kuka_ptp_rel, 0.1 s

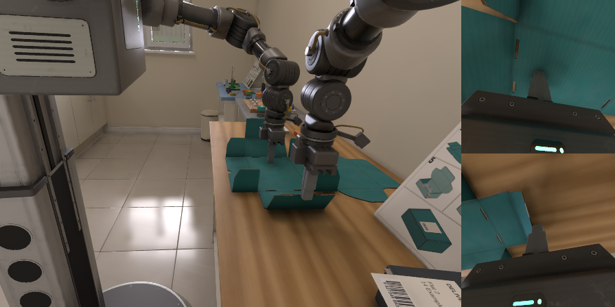R joints 91 16 -118 101 -63 -4 0, 482 -141 76, 0 -1 -100, -11 -99 1, 0. L joints 84 19 -119 88 -59 -5 -26, 516 175 15, 1 0 -100, -10 -99 0, 0. Torso joints 789. Base. Camera 211 -578 366, 20 90 -39, 98 -19 5

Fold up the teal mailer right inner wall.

R: PTP_REL {A1 -0.43, A2 -0.14, A3 0.61, A4 -0.43, A5 0.70, A6 0.11, A7 0.13}
L: PTP_REL {A1 0.02, A2 -0.03, A3 0.01, A4 0.08, A5 -0.05, A6 -0.05, A7 0.10}
L: GRIP(0.4)
